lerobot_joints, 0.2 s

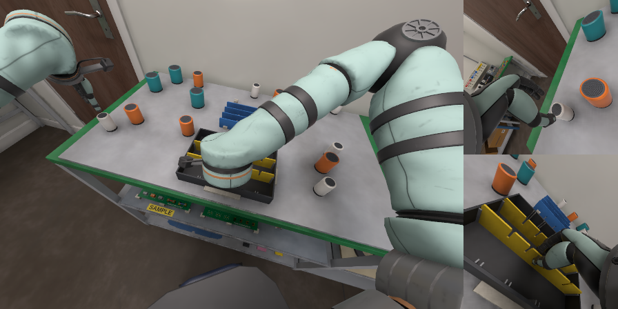R joints 120 52 -97 135 -149 117 -77, 438 -113 49, 2 1 -100, 84 -55 1, 0, tips 12 36 104, 18 45 105, 2 46 105. L joints 93 51 -54 77 86 -112 106, 699 227 113, 0 0 -100, -87 -49 0, 42, tips 12 -12 104, 18 -67 105, 4 -67 105. Torso joints 136. Base. Head -17 38. Camera 218 -25 413, 56 -23 -79, -28 -96 8
{"right_j1.pos": 120.0, "right_j2.pos": 52.0, "right_j3.pos": -96.5, "right_j4.pos": 135.2, "right_j5.pos": -148.7, "right_j6.pos": 117.4, "right_j7.pos": -77.2, "right_grip.pos": 0, "right_thumb_x.pos": 12.1, "right_thumb_y.pos": 35.7, "right_thumb_z.pos": 104.4, "right_index_x.pos": 18.3, "right_index_y.pos": 45.0, "right_index_z.pos": 104.8, "right_middle_x.pos": 2.4, "right_middle_y.pos": 45.9, "right_middle_z.pos": 105.4, "left_j1.pos": 92.7, "left_j2.pos": 50.9, "left_j3.pos": -54.0, "left_j4.pos": 77.2, "left_j5.pos": 85.8, "left_j6.pos": -112.1, "left_j7.pos": 105.7, "left_grip.pos": 52, "left_thumb_x.pos": 12.4, "left_thumb_y.pos": -12.5, "left_thumb_z.pos": 103.9, "left_index_x.pos": 17.7, "left_index_y.pos": -66.7, "left_index_z.pos": 105.1, "left_middle_x.pos": 3.5, "left_middle_y.pos": -66.8, "left_middle_z.pos": 104.8, "t1.pos": 135.9, "forward.pos": 0.0, "left.pos": 0.0, "turn_left.pos": 0.0, "pan.pos": -17.1, "tilt.pos": 37.5}

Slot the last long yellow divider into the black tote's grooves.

{"right_j1.pos": 119.6, "right_j2.pos": 52.3, "right_j3.pos": -96.4, "right_j4.pos": 135.3, "right_j5.pos": -148.7, "right_j6.pos": 117.0, "right_j7.pos": -77.0, "right_grip.pos": 0, "right_thumb_x.pos": 12.1, "right_thumb_y.pos": 34.5, "right_thumb_z.pos": 104.5, "right_index_x.pos": 18.3, "right_index_y.pos": 46.0, "right_index_z.pos": 104.8, "right_middle_x.pos": 2.1, "right_middle_y.pos": 46.9, "right_middle_z.pos": 105.4, "left_j1.pos": 92.7, "left_j2.pos": 50.9, "left_j3.pos": -54.0, "left_j4.pos": 77.1, "left_j5.pos": 85.7, "left_j6.pos": -112.0, "left_j7.pos": 105.6, "left_grip.pos": 52, "left_thumb_x.pos": 12.3, "left_thumb_y.pos": -12.2, "left_thumb_z.pos": 103.9, "left_index_x.pos": 17.7, "left_index_y.pos": -66.9, "left_index_z.pos": 105.1, "left_middle_x.pos": 3.5, "left_middle_y.pos": -67.0, "left_middle_z.pos": 104.8, "t1.pos": 135.8, "forward.pos": 0.0, "left.pos": 0.0, "turn_left.pos": 0.0, "pan.pos": -17.1, "tilt.pos": 37.5}
